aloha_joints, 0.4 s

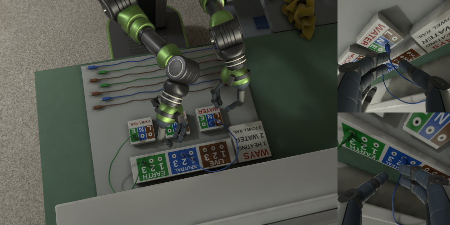R joints -25 31 77 127 74 93, 748 -32 127, 55 5 -83, -46 85 -26, 16, tips 0 -17 145, 12 16 146, -12 16 147. L joints -7 10 108 157 61 60, 666 156 124, 51 -27 -82, 71 68 22, 16, tips 0 17 145, 12 -16 146, -12 -17 147. Torso joints 547. Base. Camera 899 -114 992, -27 9 -96, 20 98 4
[-0.127, 0.179, 1.880, 2.749, 1.066, 1.051, 0.13, 0.000, 0.017, 0.145, 0.012, -0.016, 0.146, -0.012, -0.017, 0.147, -0.437, 0.539, 1.345, 2.220, 1.295, 1.627, 0.13, 0.000, -0.017, 0.145, 0.012, 0.016, 0.146, -0.012, 0.016, 0.147, 0.547, 0.000, 0.000, 0.000]

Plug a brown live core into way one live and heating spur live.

[-0.123, 0.251, 1.960, 2.758, 1.300, 0.585, 0.13, 0.000, 0.017, 0.145, 0.012, -0.016, 0.146, -0.012, -0.017, 0.147, -0.350, 0.481, 1.588, 2.336, 1.399, 0.970, 0.13, 0.000, -0.017, 0.145, 0.012, 0.016, 0.146, -0.012, 0.016, 0.147, 0.547, 0.000, 0.000, 0.000]
